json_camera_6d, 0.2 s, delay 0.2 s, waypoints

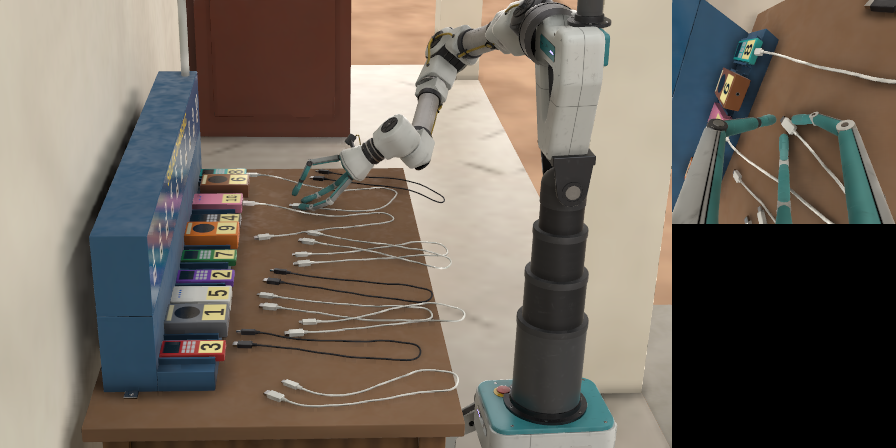R -84 -60 2686, -79 51 34, 60 76 25, 28, tips 0 -21 199, 17 10 199, -18 10 199. Base. Camera 1052, 0 -91 -40
{"arm": {"position": [-0.084, -0.060, 2.686], "rotation": [0.132, -0.400, 0.907, 0.599, 0.761, 0.248], "gripper": 0.028, "thumb": [0.000, -0.021, 0.199], "index": [0.017, 0.010, 0.199], "middle": [-0.018, 0.010, 0.199]}, "base": [0.000, 0.000, 0.000]}

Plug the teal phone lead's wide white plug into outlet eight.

{"arm": {"position": [-0.084, -0.053, 2.688], "rotation": [0.131, -0.399, 0.907, 0.600, 0.761, 0.248], "gripper": 0.028, "thumb": [0.000, -0.020, 0.199], "index": [0.017, 0.010, 0.199], "middle": [-0.017, 0.010, 0.199]}, "base": [0.000, 0.000, 0.000]}
